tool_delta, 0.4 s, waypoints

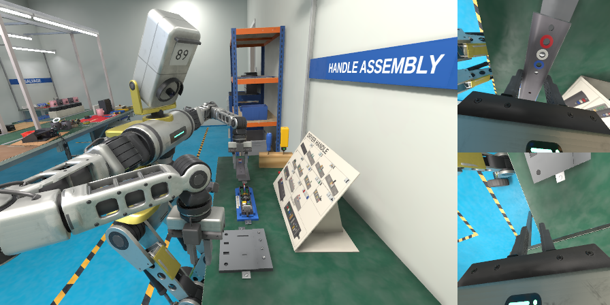R -78 384 366, 0 100 0, 99 0 -12, 23. L 39 433 955, 0 97 -24, 100 0 -1, 43. Base. Camera 524, -2 35 94, 100 4 0

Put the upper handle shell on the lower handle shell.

R500500500 L344512532500499499490 B500500500
